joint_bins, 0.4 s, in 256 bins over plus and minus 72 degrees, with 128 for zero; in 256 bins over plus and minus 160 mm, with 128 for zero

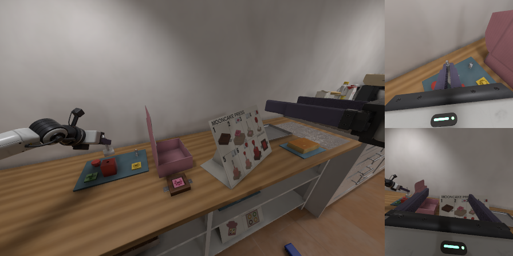R joints 37 44 22 141 -111 82 20, 453 -255 385, 90 43 -7, 43 -90 -4, 128. L joints 96 57 -97 81 -112 42 33, 721 380 137, 79 -3 -61, -4 -100 0, 8. Torso joints 309. Base. Camera 162 -5 461, 91 -5 -42, -6 -100 0

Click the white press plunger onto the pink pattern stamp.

128 128 128 128 128 128 128 255 133 134 130 158 117 141 146 0 128 128 128 128
